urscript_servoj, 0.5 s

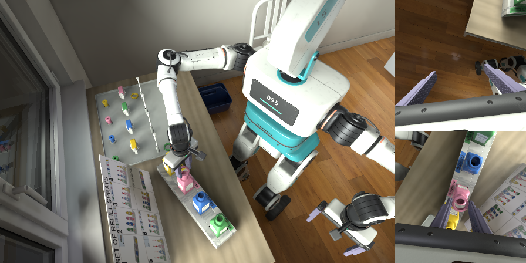R joints 103 25 -102 88 -78 84 145, 492 -98 209, 0 0 -100, 99 13 1, 43. L joints 114 94 -96 126 -80 106 -147, 300 410 253, 0 0 -100, 0 -100 0, 128. Torso joints 344. Base. Camera 743 298 1168, -36 -43 -83, -75 66 -2
servoj([1.8033, 0.4323, -1.7716, 1.5420, -1.3587, 1.4723, 2.5236]) # right
rq_move(170) # right
servoj([1.9972, 1.6416, -1.6717, 2.1979, -1.3995, 1.8493, -2.5592]) # left
rq_move(0) # left
set_torso([0.344])
set_base([0.000, 0.000, 0.0000])

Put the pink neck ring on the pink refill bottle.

servoj([1.7656, 0.4286, -1.7897, 1.5353, -1.3827, 1.4429, 2.5198]) # right
rq_move(190) # right
servoj([1.9968, 1.6404, -1.6721, 2.1971, -1.3997, 1.8490, -2.5590]) # left
set_base([0.000, 0.000, 0.0005])
